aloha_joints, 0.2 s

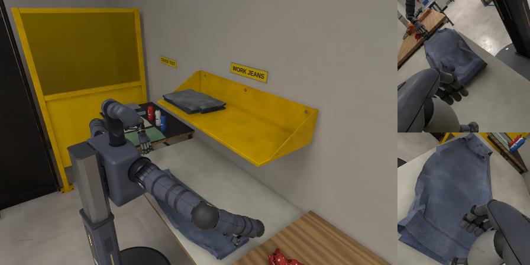R joints 25 95 -63 85 148 -66 -120, 317 -503 808, 2 10 -99, 16 98 10, 48, tips 15 15 124, 21 78 125, 4 79 125, -13 79 122, -28 81 109. L joints 63 75 -75 82 -51 90 73, 411 402 873, -5 -13 -99, 33 93 -14, 44, tips 15 -18 124, 21 -76 125, 4 -76 125, -13 -77 121, -28 -79 109. Torso joints 661. Base. Camera -399 -1003 1832, 62 64 -45, 72 -70 1
[1.102, 1.304, -1.314, 1.432, -0.898, 1.573, 1.275, 0.46, 0.015, -0.018, 0.124, 0.021, -0.076, 0.125, 0.004, -0.076, 0.125, -0.013, -0.077, 0.121, -0.028, -0.079, 0.109, 0.432, 1.663, -1.100, 1.481, 2.588, -1.144, -2.086, 0.50, 0.015, 0.015, 0.124, 0.021, 0.078, 0.125, 0.004, 0.079, 0.125, -0.013, 0.079, 0.122, -0.028, 0.081, 0.109, 0.661, 0.000, 0.000, 0.000]

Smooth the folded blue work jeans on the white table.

[1.104, 1.297, -1.312, 1.431, -0.902, 1.573, 1.272, 0.46, 0.015, -0.017, 0.124, 0.021, -0.077, 0.125, 0.004, -0.076, 0.125, -0.012, -0.077, 0.121, -0.028, -0.079, 0.109, 0.429, 1.669, -1.106, 1.482, 2.597, -1.140, -2.092, 0.51, 0.015, 0.016, 0.124, 0.021, 0.078, 0.125, 0.004, 0.078, 0.125, -0.013, 0.079, 0.122, -0.028, 0.080, 0.109, 0.661, 0.000, 0.000, 0.000]
